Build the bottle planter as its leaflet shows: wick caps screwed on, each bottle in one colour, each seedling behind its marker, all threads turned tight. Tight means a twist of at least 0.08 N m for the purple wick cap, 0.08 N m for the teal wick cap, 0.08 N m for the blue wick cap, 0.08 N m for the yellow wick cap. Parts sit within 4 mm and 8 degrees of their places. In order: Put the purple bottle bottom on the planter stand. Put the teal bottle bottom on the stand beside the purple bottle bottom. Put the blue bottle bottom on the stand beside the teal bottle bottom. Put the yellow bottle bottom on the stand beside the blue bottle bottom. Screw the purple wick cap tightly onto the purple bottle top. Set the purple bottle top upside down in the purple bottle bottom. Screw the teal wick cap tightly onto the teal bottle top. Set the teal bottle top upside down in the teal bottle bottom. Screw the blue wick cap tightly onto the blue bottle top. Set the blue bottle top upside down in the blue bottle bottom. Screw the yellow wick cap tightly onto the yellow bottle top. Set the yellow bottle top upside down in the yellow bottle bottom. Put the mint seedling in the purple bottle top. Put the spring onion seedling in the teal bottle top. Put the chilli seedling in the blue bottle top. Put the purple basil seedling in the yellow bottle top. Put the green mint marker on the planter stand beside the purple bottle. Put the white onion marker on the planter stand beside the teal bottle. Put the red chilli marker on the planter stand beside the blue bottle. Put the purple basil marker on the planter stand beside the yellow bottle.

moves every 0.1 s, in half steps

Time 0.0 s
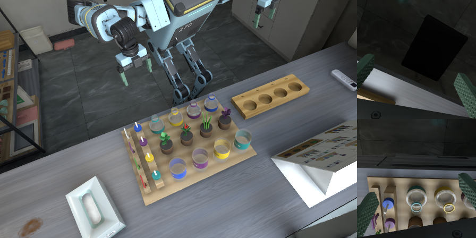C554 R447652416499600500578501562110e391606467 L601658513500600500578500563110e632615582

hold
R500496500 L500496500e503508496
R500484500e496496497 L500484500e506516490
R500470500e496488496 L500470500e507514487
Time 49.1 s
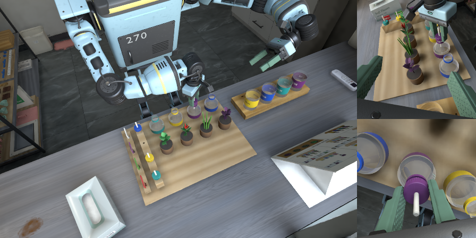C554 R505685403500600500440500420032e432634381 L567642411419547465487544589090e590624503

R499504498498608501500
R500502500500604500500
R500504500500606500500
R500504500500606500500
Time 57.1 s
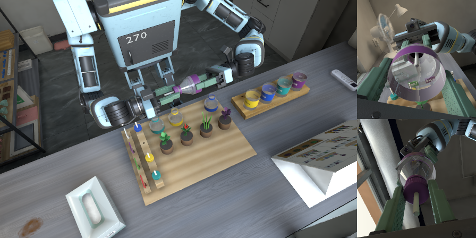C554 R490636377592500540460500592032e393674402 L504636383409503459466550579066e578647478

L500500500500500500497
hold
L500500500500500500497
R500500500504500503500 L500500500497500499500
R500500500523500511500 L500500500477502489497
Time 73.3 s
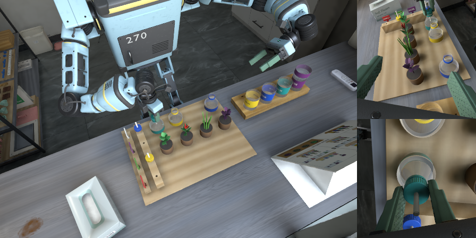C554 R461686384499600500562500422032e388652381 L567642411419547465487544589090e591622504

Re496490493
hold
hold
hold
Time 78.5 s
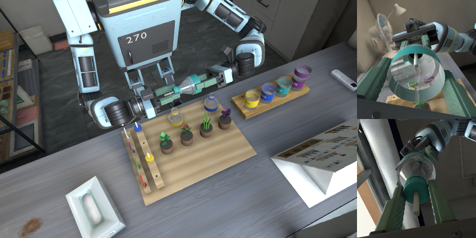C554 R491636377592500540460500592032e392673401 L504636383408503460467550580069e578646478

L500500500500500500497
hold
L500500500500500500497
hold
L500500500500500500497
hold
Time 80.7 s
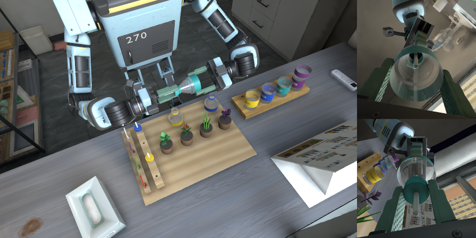C554 R490636377591500541510403478032e384668396 L504636383408503460537544418062e564663476

L500502500450500476497
L500500500450502476500
L500500500450502476500
L499500498451500478500
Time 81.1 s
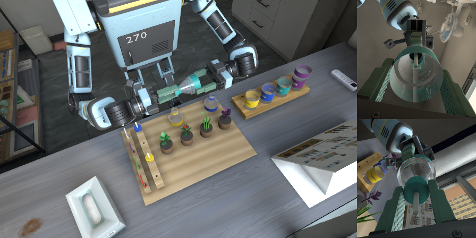C554 R490636377591500541510403478032e384668396 L504636383408504460540499408062e560665475

R500500500503500501500 L500500500453500479500
L500500500456502480500e495504498
L500500500457502481497
L500500500461502481500
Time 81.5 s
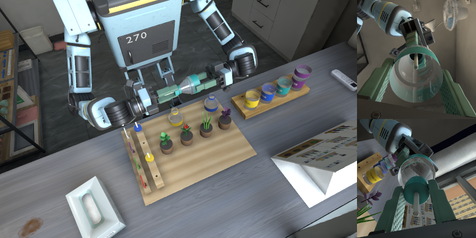C554 R490636377591500541510403478032e384668396 L504636383408503460536462415061e558667475

L498500501467500483500
L499500498471500488500
L499500498480500492500
L500500500489500496500
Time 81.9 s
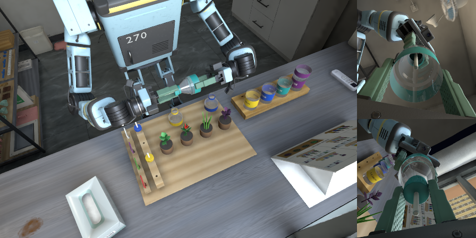C554 R490636377591500541510403478032e384668396 L504636383409504460531443424061e557668474

hold
hold
hold
R500500500500500500524
hold
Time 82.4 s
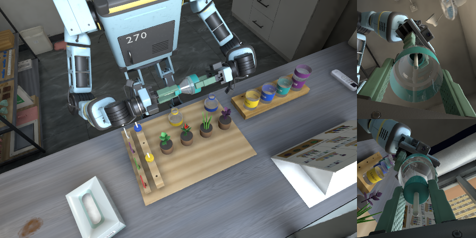C554 R490636377591500541510403478037e384668396 L504636383409503459531442425061e557668475

hold
hold
hold
hold
R491500496 L517496507
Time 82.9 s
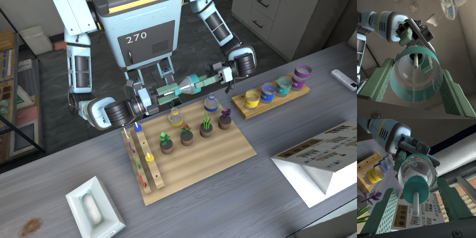C554 R490636377591500541510403478056e384668396 L504636383409503459531441425061e557668475

R482500491 L538494517501500497500
R472502489499500503500 L561494527504500491500
R464504487496500504500 L580496533507500483500
R454508485475500504500 L593500538513500473500
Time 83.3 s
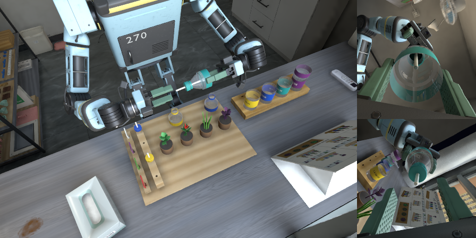C554 R484636375591502540512403479056e379667396 L517635389409511460527441424061e564664479

R448516486452498502500 L599504540521500467500e574434530
R453518492428492499500 L599506540526498462500e571426529
R464520500412486495500 L600508541527498461500e558426526
R472520503407480493500 L601508541527496461500
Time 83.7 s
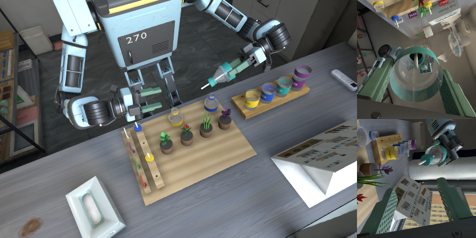C554 R475639373590519540511403521056e372663394 L536636397416538462515449415061e579649486

R474524502406474496500 L604508541527494460500
R475522504409468497500 L604508541527494460500
R475520504411462498500 L604506541527494460500
R475522504413458497500 L604506541525494460500
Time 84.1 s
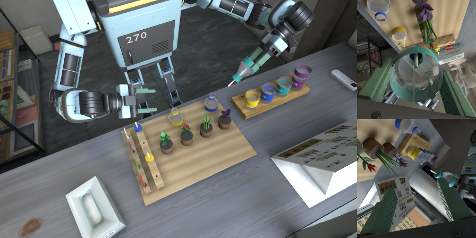C554 R469645374581547536493447585056e369658390 L562638407436571472505467406061e586635490

R474520502416452498500 L604504541524492459500e525430519
R472520503418448501500 L606504540524492459500e525422523
R472520503420444502500 L609502543524490459500e518430522
R472520503426438504500 L607504542524490459500e512440519
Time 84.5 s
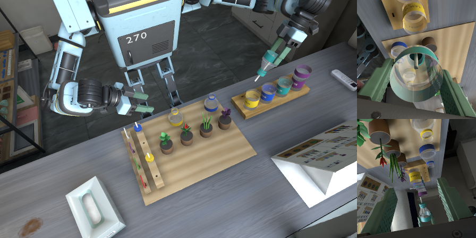C554 R463649375567568529456505590056e367653386 L586638417463591484503484401061e591620494

R471518501428434505500 L607502542521492458500e508450516
R470520502434430507500 L607510542520492456500
R471518504437426509500 L600522539518494460500
R472516503443424511500 L566554525511498472500
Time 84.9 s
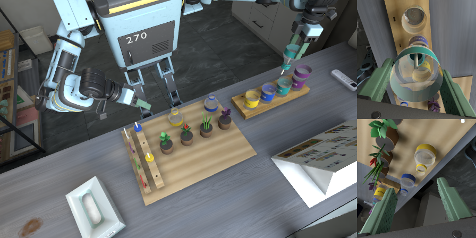C554 R456653375549584522417537542056e367647382 L609640426493600497506498400061e592613497

R471516501446420514500e501466479 L532586511506500486500
R470516502450416516500e494452476 L513600503504500494500
R469516500455414518500e489438474 L504592498
R470516502463414519500e492438475 L499570498
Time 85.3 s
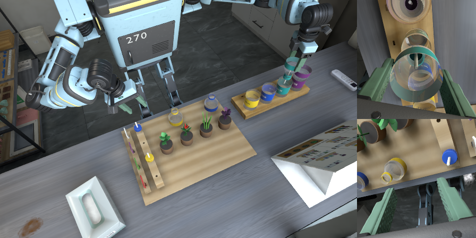C554 R449657375527596512409529471056e366637377 L614660428500600501507501400061e592617500

R470520502468414521500e501450479 L497546499
R471532501473412523500e503458485 L498522501
R475544499480412522500e506474490 L500506500
R480554501486426516500
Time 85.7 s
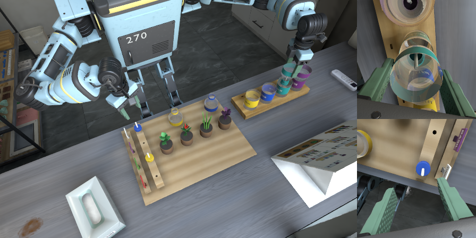C554 R443664375505600502446505416056e366628374 L614666428500600500506500400061e591619501

R489558501494446510500
R496550500498470505500
R500542500
R501530502
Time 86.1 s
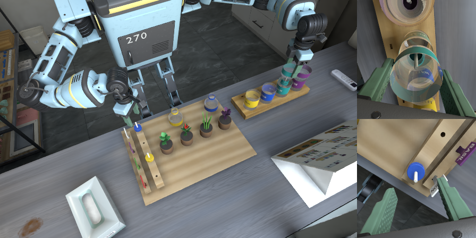C554 R441674376500600500469500405056e366631375 L614666428500600500506500400061e591619501

R501520502
R500510500
hold
hold
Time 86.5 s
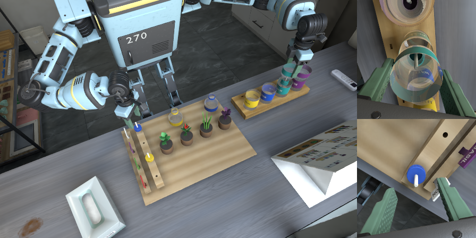C554 R441678376500600500469500405056e366633376 L614666428500600500506500400061e591619501

hold
R500518500500500500496 L500516500
R500536500 L503534501
R501548502500500500496 L503540501
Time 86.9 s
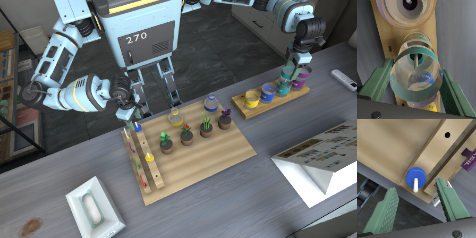C554 R441683376500600500469500405048e366634376 L614671428500600500507500400061e591620501

R503550501 L502534499
R500544500499500498496 L499530498
R500534500 L498526501500500500517
R500520500500500500497 L500516500
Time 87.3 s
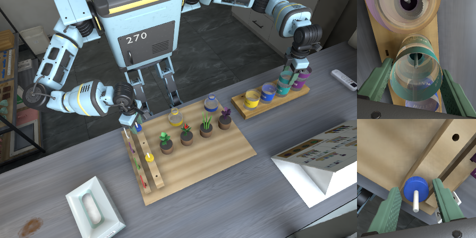C554 R441692376500600500469500405041e365638378 L614677428500600500507500400070e591622501

hold
hold
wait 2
R500502500500500500496 L500484500
R498504501 L500466500
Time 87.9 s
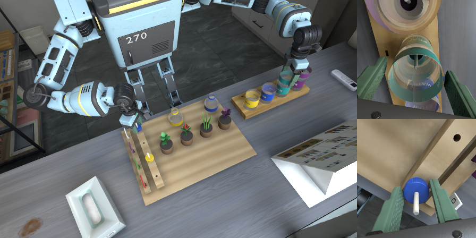C554 R442692376500600500469500405037e365638378 L614676428500600500506500400078e591622501

R498504501500500500496 L500450500
L498440501
R500500500500500500496 L500448500
L500464500
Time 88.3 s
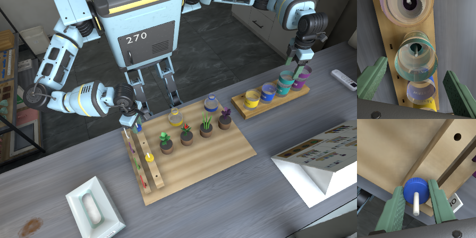C554 R441693376500600500469500405032e365638378 L614665428500600500507500400078e591619501

R500500500500500500496 L500484500
hold
hold
L500500500
R500496500 L499500498500500500512
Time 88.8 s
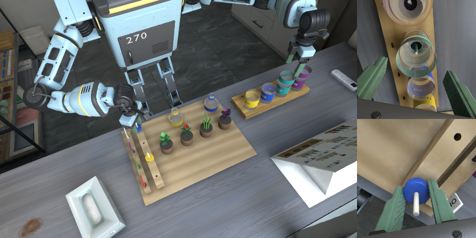C554 R441693376500600500469500405032e365638378 L614663428500600500507500400078e592618501

R500480500 L492496497497500504500
R500458500 L484494495496496509500
R500430500 L473490491495478516500e501494502
R503410501 L464488487495456525500e501492502
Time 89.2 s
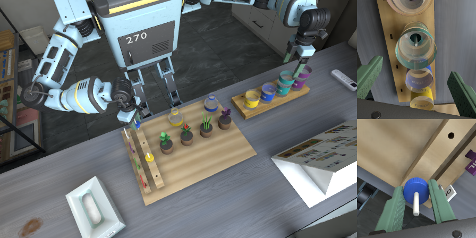C554 R441684376500600500469500405032e365635377 L610661427493600497514498401090e592618501

R520406508500498500500e527450473 L456484484498432532500
R541418519501494502500e550444466 L451480482504416538500
R567450531501492502500e577452466 L447478480510410542500
R590482540500490500500e598476473 L445478481514410545500
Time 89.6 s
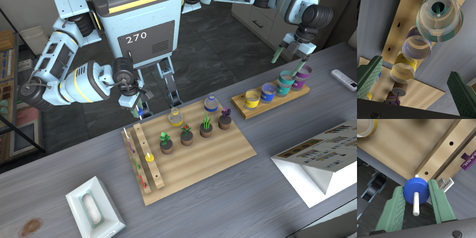C554 R450667380500600500473500404032e376624370 L600657423471595488567511426090e592618501

R599498544500488500500 L444478479520412548500
R600500546500488500500e612490490 L445476481526414552500
R599498544499488498500e606476496 L447476480531418552500
R600498546499488498500e606484507 L448474482534422554500
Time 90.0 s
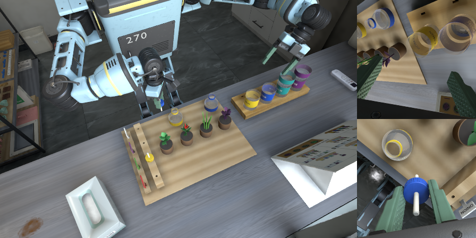C554 R472666389500600500481500402032e400621367 L587652418449583478586549486090e591619502

R600500546502488499500e607496515 L447474480541426558500
R599500544502488499500e602498524 L448474482543430559500
R599500544499488498500e601496532 L448476482549436561500
R600498546499488498500 L451472482553438560500
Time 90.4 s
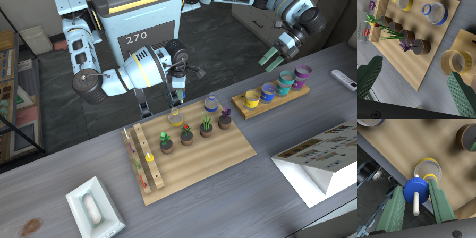C554 R495666399500600500491500400032e424620373 L576646414430565470548574547090e591620503

R597502545499488498500 L459478485558444558500
R600500546499488498500 L467480488561448554500
R595500541499488498500 L476488492553460543500
R584500538499490498500 L484492495540472531500
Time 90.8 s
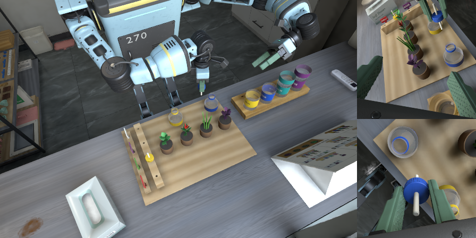C554 R514666408500600500499500400032e445618384 L568642411421551466501557582090e591621504

R562508529501492497500 L491494496522486518500
R538514517 L497498499
R516510505
R504502498500500500500
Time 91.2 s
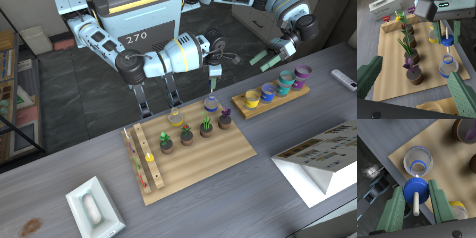C554 R526668413501600500503500400032e453618391 L567642410419547465487544589090e591621504

R499500498
hold
R500504500
R502520499
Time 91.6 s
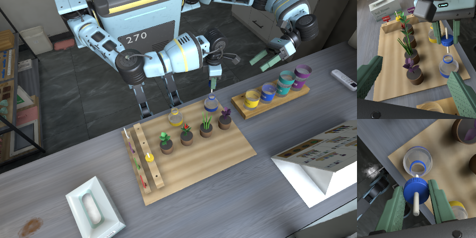C554 R526668413500600500503500400032e453618391 L567642411419547465487544589090e591621504

R504538498498500501500
R504550498
R504550498
R501542497
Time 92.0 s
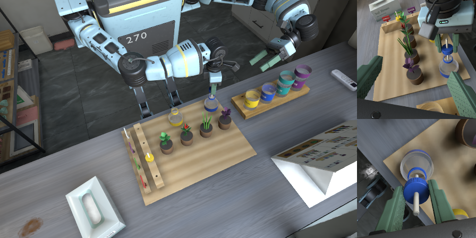C554 R527677412500600500503500400032e453623393 L567642411419547465487544589090e591621504

R500532500
R500526500
R500522500500504500500 L500500500500498500500
R500514500500524500500
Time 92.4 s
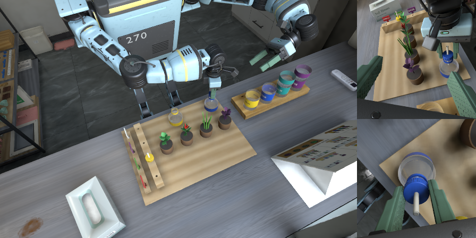C554 R527685412500600500502500400032e453626394 L567642411419547465487544589090e591621504

R500504500500550500500e501500502
R500502500500576500500
R501502497500596500500
R501502497500604500500
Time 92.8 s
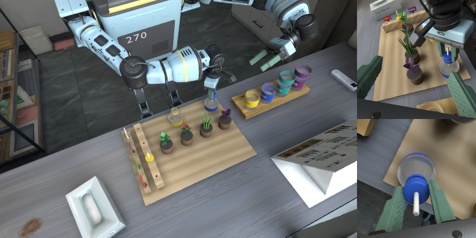C554 R527685412500600500451500413032e453628395 L567642411419547464486544589090e591620504

R499502498500606500500
R500504500498604501500
R500502500498606501500e501512506
R500502500500606500500
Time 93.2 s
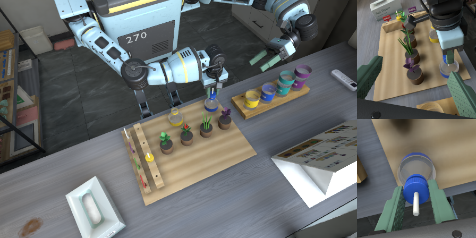C554 R527685412500600499403499475032e453631396 L567642411419547464486544589090e591621504

R499504498502606499500 L500500500
R499504498500604500500
R500504500500604500500
R500504500500606500500
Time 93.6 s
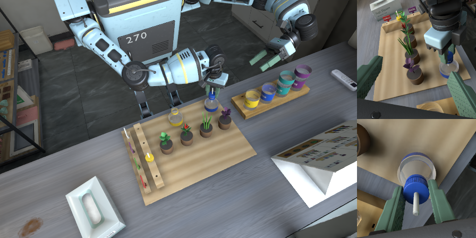C554 R527686412499600499415500553032e452636398 L567642411419547464486544589090e591621504

R500504500500604500500e500514509
R500504500500602500500e500500500
R500504500500602500500
R498504501502600499500e498504501
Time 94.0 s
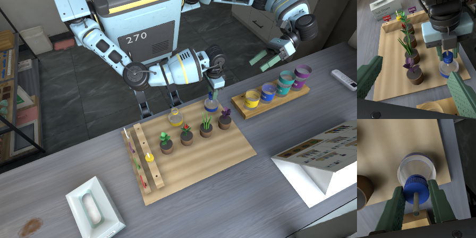C554 R527686412499600499478501598032e453637399 L567642411419547464486544589090e591621504

R498504501499598498500e498496496
R500504500500600500500
R500504500502600499500e500502500
R501504502500600500500e499500498
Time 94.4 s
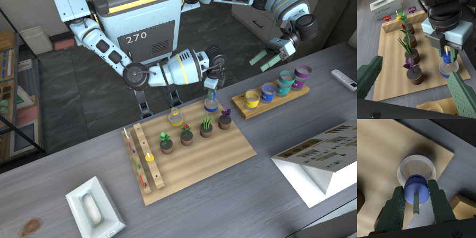C554 R527686412499600499552501585032e452637399 L567642411419547464486544589090e591621504

R501504502500598500500e500496496
R501504502500600500500
R501506502500600500500e498508505
R501506502499600498500e497500499
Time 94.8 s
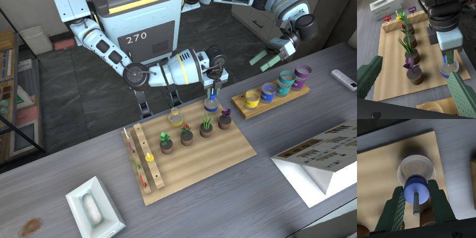C554 R527686412499600500594502535032e453637399 L567642411419547464486544589090e591621504

R500506500499600498500
R500506500502600499500e497502499
R501506502502600499500e499498498
R503506501500594500500
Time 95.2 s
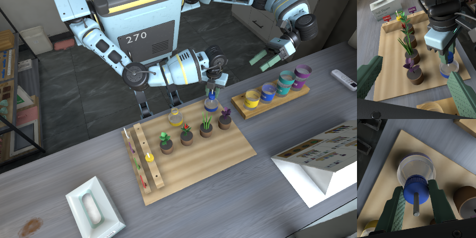C554 R527686412499600500588501452032e452637399 L567641411419547464486544589090e591620504

R501506502500578500500e499508503
R500506500499554498500e498496492
R500506500500526500500
hold
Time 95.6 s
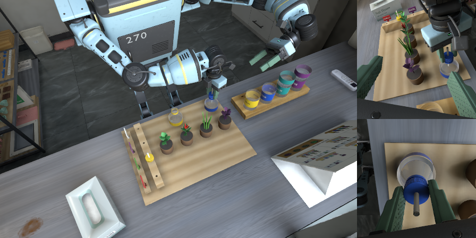C554 R527686412499600499560500420032e452637399 L567642411419547464486544589090e591621504

hold
R500490500
R500470500
R500442500
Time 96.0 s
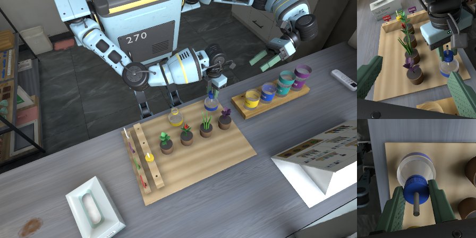C554 R527684412499600499560500420032e452636398 L567642411419547464486544589090e591621504

R500426500e507462487
R496414497502500495500e497450472
R490414489505496488500e481452458
R479426477510478475500e448480441
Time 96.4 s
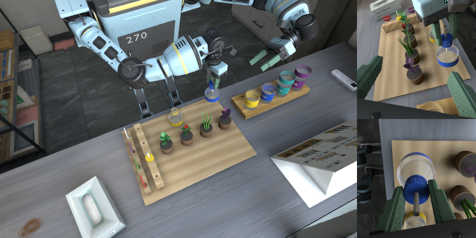C554 R526665411504600501561498421032e451627392 L567641411419547464486544589090e591621504

R470446468511456461500e417512434
R466462464507434452500e398528435
R466472464498418447500e395538448
R467478465488416446500e397550465
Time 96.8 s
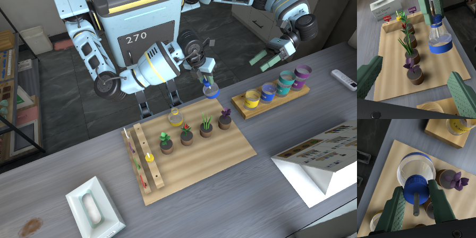C554 R520656405530595512584480449032e431631379 L567642410419547464486544589090e591621504

R466478464481420440500e395548475
R467478465475428441500
R468478467472434440500
R469476466467440440500 L491498496499500503500
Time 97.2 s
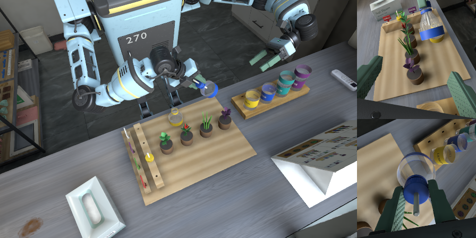C554 R511650396561575526574434513032e408641375 L567642411419547464486544589090e591621504

R470478468464448442500 L477498489498500505500
R469478471461452441500 L463498485496500509500
R469480471461460441500 L450496481493500513500
R469480471459464442500 L437492474492500515500e498512487
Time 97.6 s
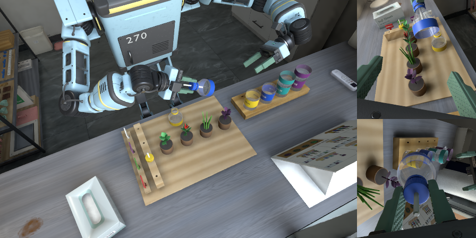C554 R504645390579552534528421554032e392648378 L559641407416540463483546587090e591623503

R471480470458468443500 L431492470493500517500
R470478468455474442500 L429492471494500519500
R469478469454478440500e476552546 L428492469492500520500
R469478471450482438500e508578568 L423492467490500521500
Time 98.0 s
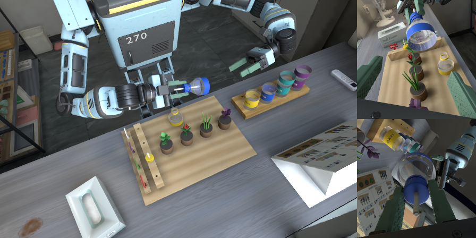C554 R497640383588527538483442580032e383657385 L543639400412526461477548585090e589628499

R469478469441486433500e540592587 L415492465491500522500
R470482472443492441500e546572578 L414490463491500522500
R478486480451496453500e531540547 L414488463489500522500e471560456
R487492488467498470500 L426492468490500521500
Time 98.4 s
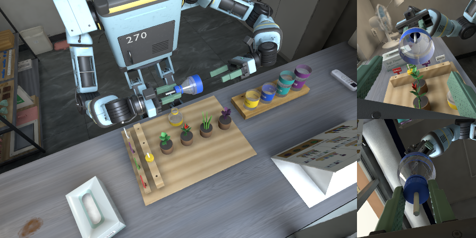C554 R491636378592503540460492591032e390672400 L524637392409508460469550581090e585638490

R496498496485500488500 L446496478494500514500
L469494487496500509500e482528482
R504500503500500500500 Le490518494
hold
